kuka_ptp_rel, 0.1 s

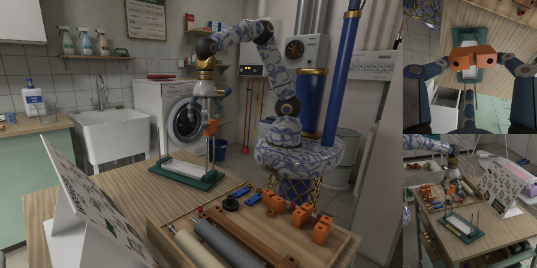R joints 70 21 65 102 -20 70 17, 454 -130 247, 0 0 -100, 96 -29 0, 85, tips 0 -42 147, 46 26 148, -49 28 147. Torso joints 567. Base. Camera 999 416 444, -66 -68 -30, -72 69 1

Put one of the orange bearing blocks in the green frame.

PTP_REL {A1 0.38, A2 -0.78, A3 -0.10, A4 0.93, A5 0.40, A6 -0.91, A7 0.92}
GRIP(69.9)
